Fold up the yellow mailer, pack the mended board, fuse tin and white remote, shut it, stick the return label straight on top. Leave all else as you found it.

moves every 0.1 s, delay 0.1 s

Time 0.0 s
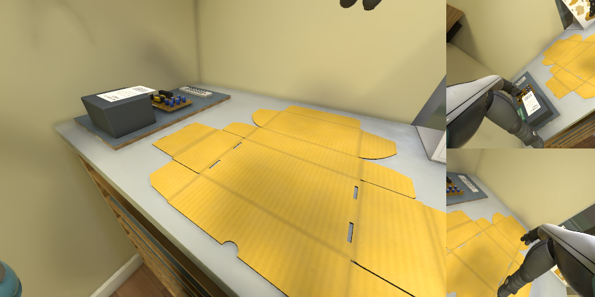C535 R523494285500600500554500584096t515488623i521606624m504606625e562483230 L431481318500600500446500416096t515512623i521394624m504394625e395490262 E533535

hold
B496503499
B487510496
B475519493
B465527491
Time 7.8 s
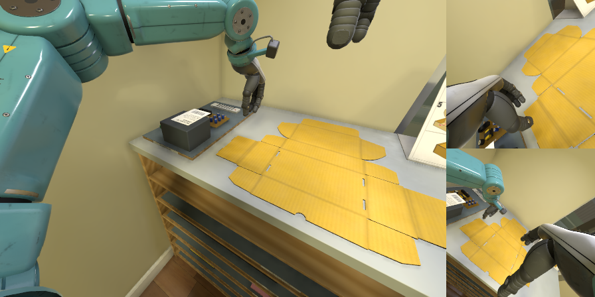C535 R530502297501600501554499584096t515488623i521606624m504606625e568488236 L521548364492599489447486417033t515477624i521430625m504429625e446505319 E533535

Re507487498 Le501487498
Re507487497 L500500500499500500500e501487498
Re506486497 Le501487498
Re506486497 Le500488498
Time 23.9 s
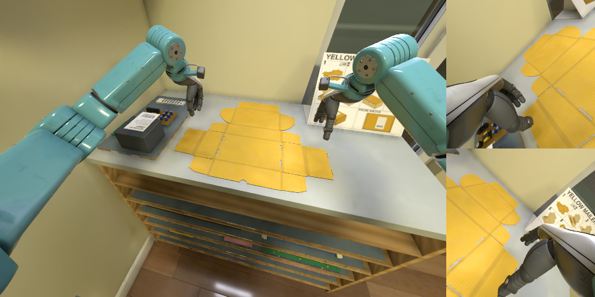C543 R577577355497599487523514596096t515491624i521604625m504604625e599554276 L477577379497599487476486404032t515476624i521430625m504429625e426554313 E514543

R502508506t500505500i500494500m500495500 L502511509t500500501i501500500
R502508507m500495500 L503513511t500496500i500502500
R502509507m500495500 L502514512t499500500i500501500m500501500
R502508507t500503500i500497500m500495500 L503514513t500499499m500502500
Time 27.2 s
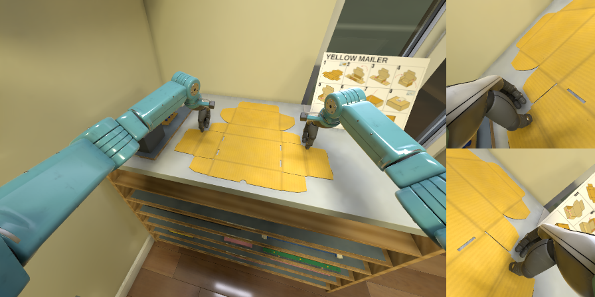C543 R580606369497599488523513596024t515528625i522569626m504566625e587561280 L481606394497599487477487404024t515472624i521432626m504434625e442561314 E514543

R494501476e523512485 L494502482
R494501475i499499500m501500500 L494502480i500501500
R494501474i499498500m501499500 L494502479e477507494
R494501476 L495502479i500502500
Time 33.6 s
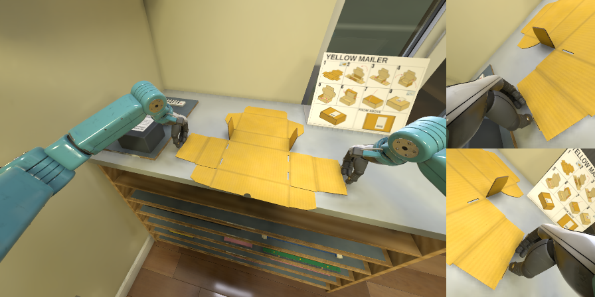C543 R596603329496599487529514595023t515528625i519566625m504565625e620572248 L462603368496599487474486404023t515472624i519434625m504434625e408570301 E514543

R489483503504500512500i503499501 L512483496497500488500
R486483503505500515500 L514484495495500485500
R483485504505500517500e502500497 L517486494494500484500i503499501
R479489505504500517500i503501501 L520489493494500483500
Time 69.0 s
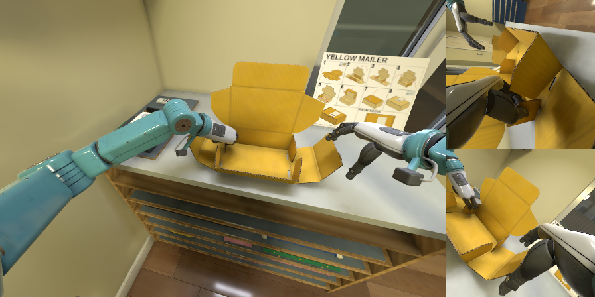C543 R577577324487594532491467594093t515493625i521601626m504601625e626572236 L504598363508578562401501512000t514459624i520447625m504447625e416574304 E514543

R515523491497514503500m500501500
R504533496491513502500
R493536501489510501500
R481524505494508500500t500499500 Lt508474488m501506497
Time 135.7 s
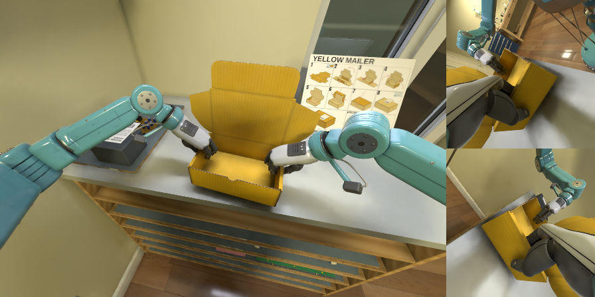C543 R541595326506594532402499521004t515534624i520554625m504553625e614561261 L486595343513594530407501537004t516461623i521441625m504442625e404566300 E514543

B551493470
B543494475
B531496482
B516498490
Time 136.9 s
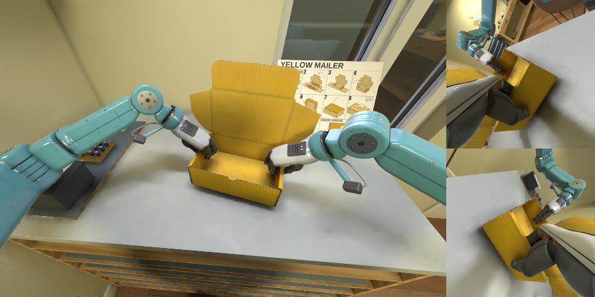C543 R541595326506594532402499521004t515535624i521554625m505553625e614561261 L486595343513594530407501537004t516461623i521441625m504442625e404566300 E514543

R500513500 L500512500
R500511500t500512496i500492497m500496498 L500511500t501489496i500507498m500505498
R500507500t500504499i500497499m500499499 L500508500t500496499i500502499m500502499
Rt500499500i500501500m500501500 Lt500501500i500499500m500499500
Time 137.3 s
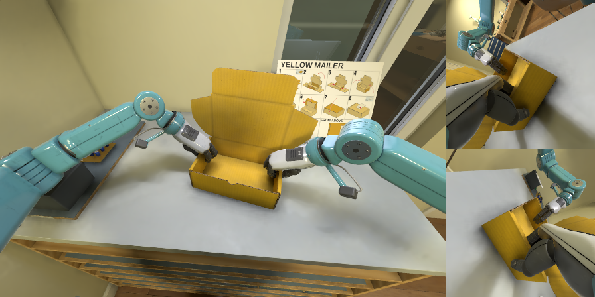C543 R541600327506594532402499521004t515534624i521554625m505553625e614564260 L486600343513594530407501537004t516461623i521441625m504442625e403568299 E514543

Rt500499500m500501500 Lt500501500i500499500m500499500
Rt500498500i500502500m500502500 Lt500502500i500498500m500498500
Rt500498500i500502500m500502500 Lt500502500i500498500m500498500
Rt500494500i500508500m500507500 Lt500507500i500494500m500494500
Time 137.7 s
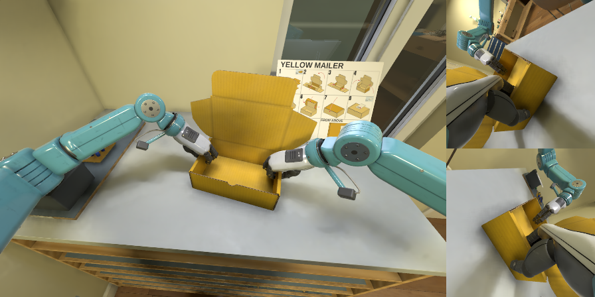C543 R541600327506594532402499521008t515532624i521556625m505555625e614564260 L486600343513594530407501537008t516463624i521439625m504440626e403569299 E514543

Rt500492500i500510500m500511500 Lt500509500i500493500m500493499
Rt500495500 Li500495500
Rt500499500 Lt500505501i500499501m500498500
R500498500t500500501i500503500m500503500 L500498500t500504500i500499500m500498500
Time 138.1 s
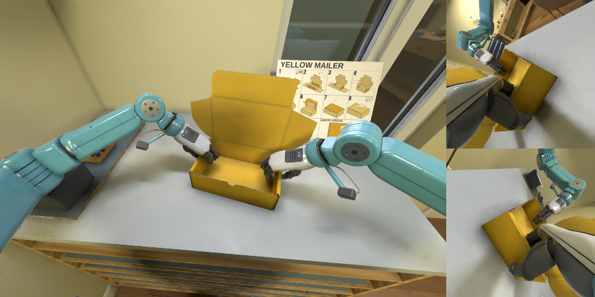C543 R541600326506594532402499521025t515526624i521565625m505565625e614564260 L486600343513594530407501537023t515471624i521432625m504433625e403568299 E514543

R500488499t500497500i500504500m500505500 L500487499t500506500i500497500m500496500
R500475498t500498500i500503500m500503500 L499475498t500503500i500499500m500498500
R500463498t500493500i500507500m500508500 L498464498t500507500i500494500m500494500
R502456499501499501500t500498500i500502500m500502500 L497457500500501499500t500503500i500497500m500497500
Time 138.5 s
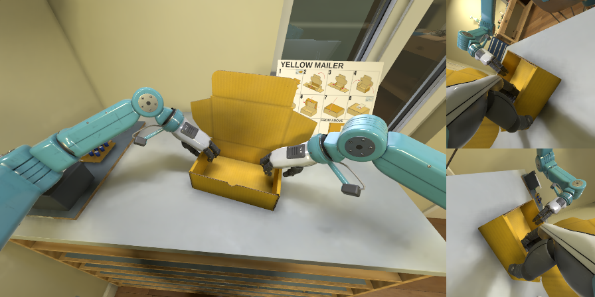C543 R541595326506594532402499521031t515524624i521570625m505570625e614562261 L486595343513594530407501537031t515476624i521430625m504430625e403566300 E514543

R509453502502497504500t500493500i500507500m500507500 L494453507499503496500t500508500i500492500m500492500
R517452505503495506500t500498500i500502500m500501500 L489452514499504493500t500502500i500498500m500498500
R523452509504493508500t500492500i500507500m500507500 L486452520499506490500t500507500i500493500m500494500
R525455512504492509500t500498500i500501500m500501500 L485455523498508490500t500502500i500498500m500498500
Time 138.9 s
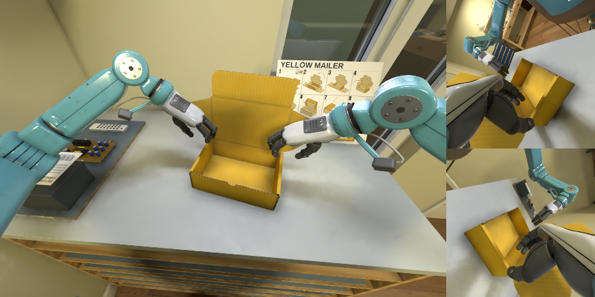C543 R544575327500594535402493517042t515519624i521576625m505576625e616554261 L483576345519594529408506540043t515482624i521424625m504424625e404560303 E514543

R522467515500489507500t500493500i500507500m500507500 L489466525496510494500t500508500i500493500m500493500
R517480518495486504500t500490500i500510500m500510500 L496479525494513500500t500511500i500489500m500489500
R511490520491485501500t500489500i500511500m500511500 L502491523492515504500t500511500
R507496518491486499500 L504497519493514506500
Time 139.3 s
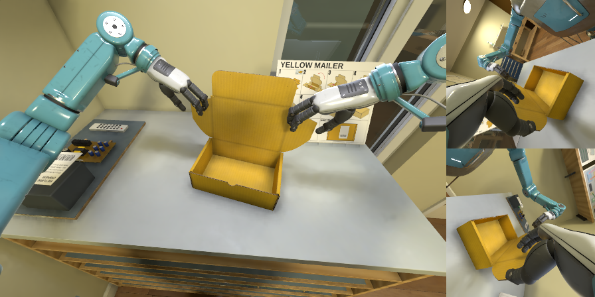C543 R553561333485593534401483501055t515512624i521582626m505582625e614550264 L479560355532593520417517552056t515489624i521417626m504417625e414552309 E514543

R503499511494491499500 L503499511496509505500
R501500503 L501500503
hold
hold
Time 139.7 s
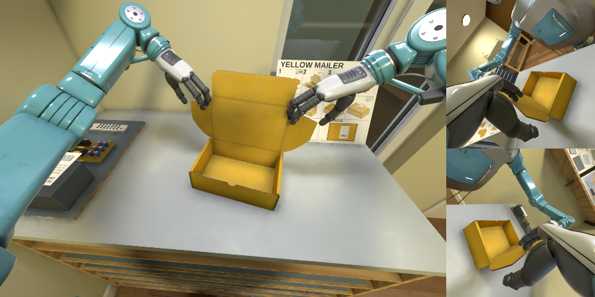C543 R555560337481596522402483489069t515505624i521589625m504589625e606546272 L480559360529595508424517563070t515496624i521411625m504411625e427544314 E514543

hold
hold
R493502502499499498500t500501500i500499500m500499500 L510502499500504502500t500499500i500501500
R486504503497498497500t500504500i500498500m500497500 L519504497499506504500t500496500i500503500m500503500
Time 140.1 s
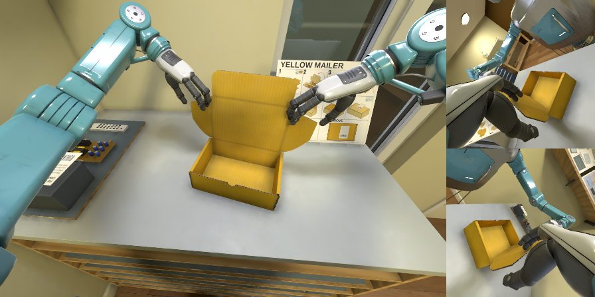C543 R555560337481596523402483489070t515505624i521589625m504589625e606546271 L480560360528596509424517562070t515496624i521411625m504411625e427545314 E514543

R484504503497500498500i500499500m500499500e492494506 L520504496499503504500i500502500m500501500
R486502502499505499500t501509500i500495500m500498500e500498499 L515502495500497502500t500491500i500505500m500503500
R490500498500511500500t500501500i501500500m499500500 L508500493500490500500t500499500i500501500m501500500
R494500496500516502500t500506500i500496500m500497500 L503500493499484498500t500493500i500505500m500503500e473513494
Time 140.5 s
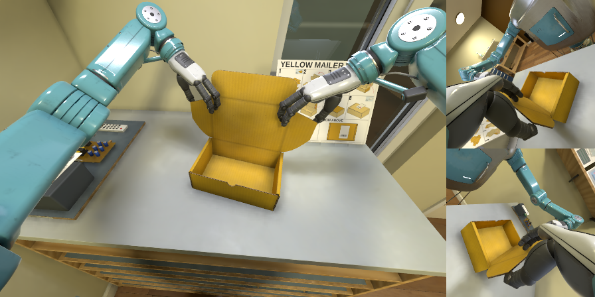C543 R549561338485597520401486491063t515509624i521587625m504588625e603544274 L487561358524597507425514565063t515491624i521413625m504413625e432544315 E514543

R496500495500518502500t500498500i500499500 L501500494499482498500t500502500i500501500
R496499495500518502500t501499500i500498500 L500500493498481498500t501500500
R495499495500518503500t501503500i500499500 L501499493498481498500t501497500i500502500
R495500496500519503500t502509500i500496500m499498500 L502499493498482498500t502492500i500505500m500502500
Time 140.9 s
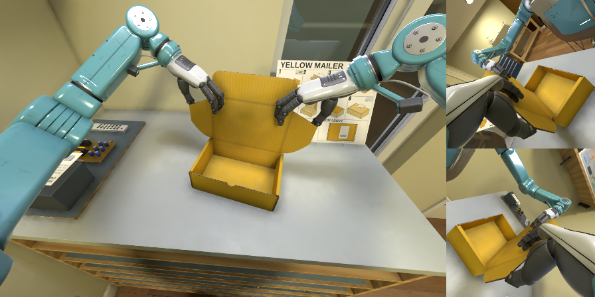C543 R547561337488597523403484516061t514509624i521585625m505586625e610547269 L488561355523597512412516544060t513490624i521417625m504415625e421550312 E514543

R494499496499519503500t502514499i500493499m499496499 L503499493497482497500
R493499496499518504500i500493499 L503499492497482497500t502493500m500502500
R490499496499518505500t502508500i500495500m499496500 L505499491497482496500t502496500m499502500
R488499496500517506500t502507500 L508499490496482495500t502494500i500501500m499502500
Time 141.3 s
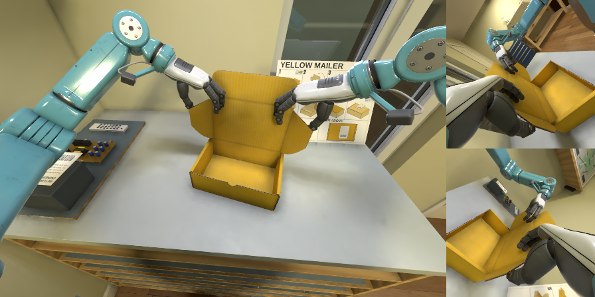C543 R545561335491596525411480541050t513516624i521578625m505583625e614547265 L489561353522596515404520518053t514487624i521421625m505417625e413553309 E514543

R484498496500515509500t502503500i500500501e504499496 L511498488494484493500
R482498497499511511500t502498500m500498500 L513498487493488492500t502493500i500501500e490505494
R482498500500504512500t501499500i500501500m500497500 L514499489493496491500t502488499i500505500m500502500e496506497
R485499501500498511500t502497500i500504500m500501500 L512500492494503491500t502486498i500507499m500503499
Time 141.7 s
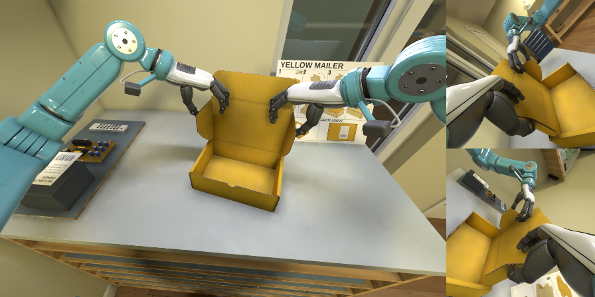C543 R538560333485595527425471559047t514516624i521577626m504580625e616547263 L493560348528595513404529494051t514486624i521422625m504419625e407555305 E514543

R499501498500497507500t502498500 L500500498497504494500t502491499i500503500
R513501494t502498500m500503500 L486500504t501501500i500497500m500501500
R522501492t502499500i500502500m500502500 L477500507t500510501i500491501m500497501
R525500492t502499500i500502500 L475500508t500508501i500496500m500500501
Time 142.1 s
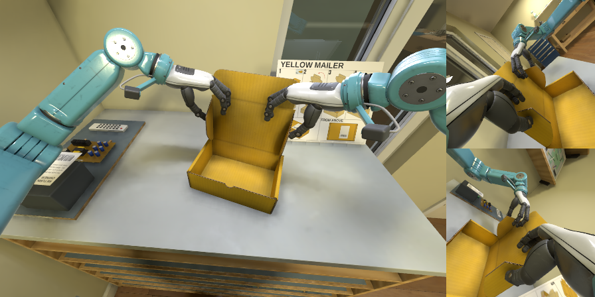C543 R537560332474593526427463558054t515511624i521580626m504581625e617550261 L494560346536593507407536495039t515478624i521426625m504421624e406558304 E514543

R524500493m500501500 L477501508499500500500t500510500i500495500m500497500
R520500494t500500501m500501500 L481500506t500505500
R511500497t499500500 L488500504t500503500
R504500499t499501500
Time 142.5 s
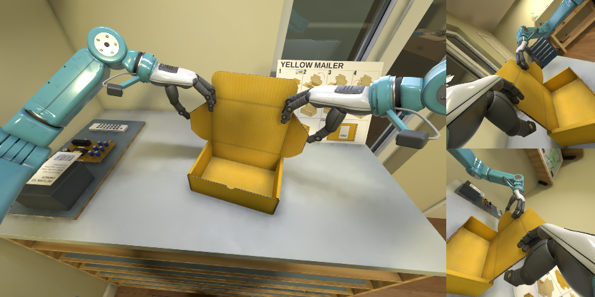C543 R547560329474593527427463558057t516511624i521582626m504582625e622551255 L484560349536593507407537495055t515489624i521419625m504419625e402558302 E514543

hold
hold
hold
R501496489 L492496492
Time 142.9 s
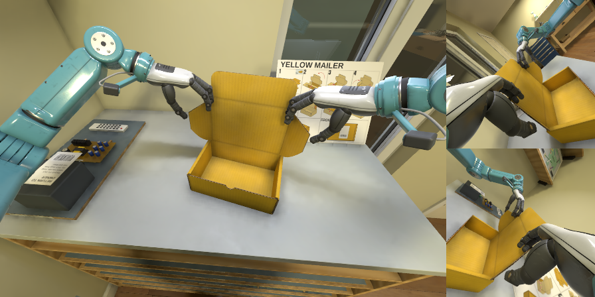C543 R548560329474593527427463558056t516511624i521582626m504583625e623551254 L483560349536593507407537495056t515489624i521418625m504417625e402557302 E514543

R504493477t500501500 L483492485
R509491470497504500500i500499500m500499500 L470491483
R514492471492508501500t500502500i500498500m500498500 L460494487500499500500i500499500m500499500
R517495479489511502500t500505500i500497500 L452498496499497501500e471491474
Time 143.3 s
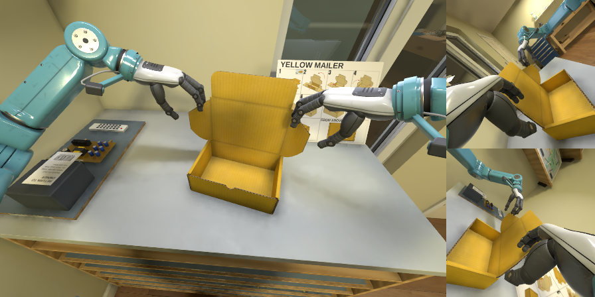C543 R550557321475593526428464560056t516512624i521582626m504583625e626550248 L476557345536593507407536495056t515489624i521418625m504417625e395557297 E514543

R518498487488512502500t500502500i500498500m500498500 L450502504499494502500t500502500i500497500m500498500
R518499490487513502500t500503500i500498500 L455502507498490503500
R518500491487513502500t500508499i500494499m500496499 L461502506497485503500t500503500i500497500m500498500
R519500492488513501500t500501500i500499500m500499500 L468501504497483504500t500503500i500497500m500497500
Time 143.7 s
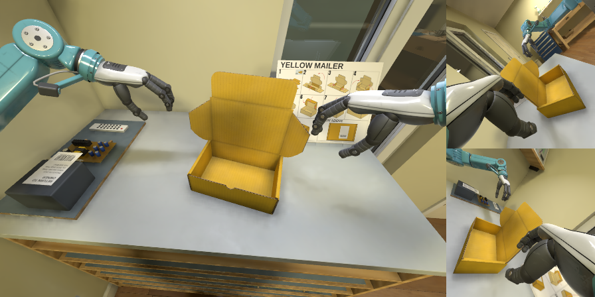C543 R558556314476596514441474577050t516515624i521580626m504580625e630546242 L456558345533594509407534486059t515490624i521416625m504416625e385553286 E514543

R517500492489512501500t500505500i500496500m500498500 L472501502498483505500
R511499495493507501500t499496500i500502500 L475501502498483505500t500504500i500497500m500496500
L475501502497483504500
R500500500499500500500 L475501503497483504500t500504500i500496500m500496500
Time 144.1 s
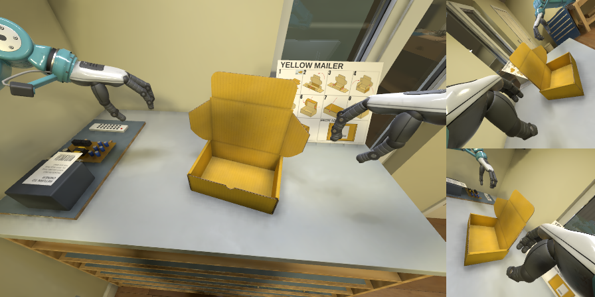C543 R564556310475597504455485588043t516519624i521576625m504578625e631544239 L443558346525596513412528462065t515493624i521413625m504413625e377548277 E514543

L475501503497483504500
L476501503498483504500t500504500i500496500m500497500
L475501503498483504500
L475501503497482504500t500504500i500497500m500497500
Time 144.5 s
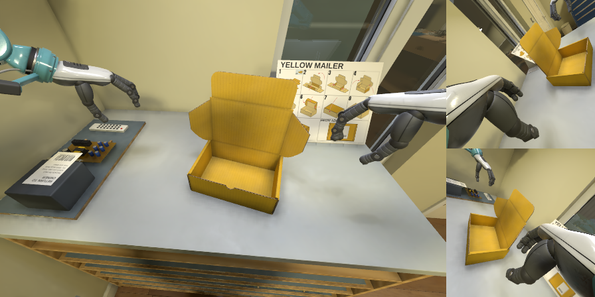C543 R564556310475597503455486588048t515515624i521578625m504578625e631544239 L432559347516598514423521440073t515497625i521409626m504409625e374543269 E514543

L475501502497482505500i500497500m500497500
L475501502498483505500t500504500i500496500m500496500
L474501502498483504500
L472502501497483504500t500503500i500497500m500496500
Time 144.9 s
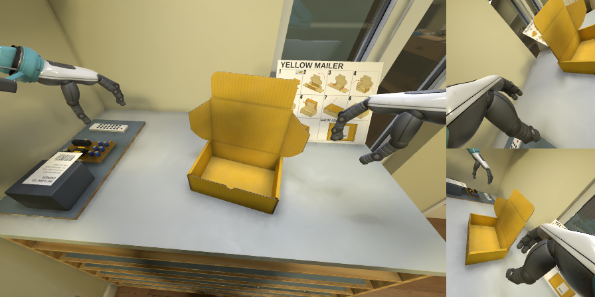C543 R564556310475597503455486588048t515515624i521578625m504578625e631544239 L421559348506599513440514421081t515501624i521405626m504406625e372539264 E514543

L470504500497483504500t500503500i500497500
L467505499498483505500t500503500i500497500m500496500
L464506497498483505500e497493486
Re501497498 L459509493497484504500t501503500i500497500m500496500e497489481
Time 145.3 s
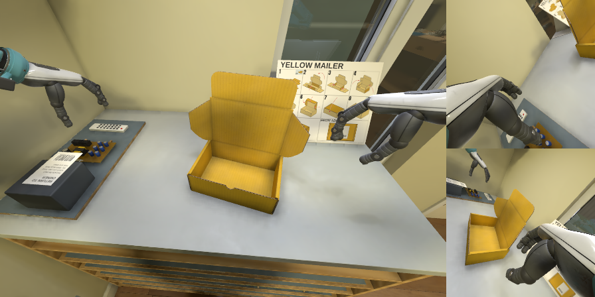C543 R564556310475597503455486588048t515515624i521578625m504578625e631544239 L408561348497600510461508408089t515505624i522401626m504402625e371535259 E514543

L455512489497484504500e497485474
L454515484498487504500t500502500
L454517482499490503500t500502499i499499499m500498500
L454518480499492502500
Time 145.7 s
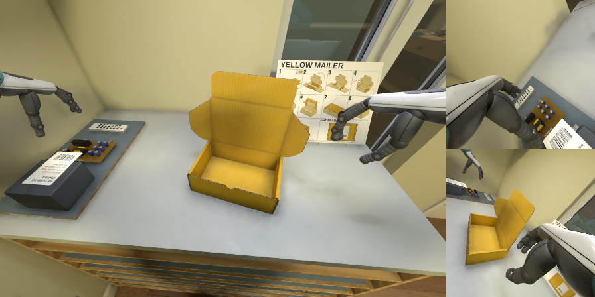C543 R564556310475597503455486588048t515515624i521578625m504578625e631543238 L389565343490599504483503402096t515508624i522398625m504398625e370529249 E514543

L454519479499493502500i500498499m500498500
L457520480499493502500
L461522481499494501500
L471525484499496501500
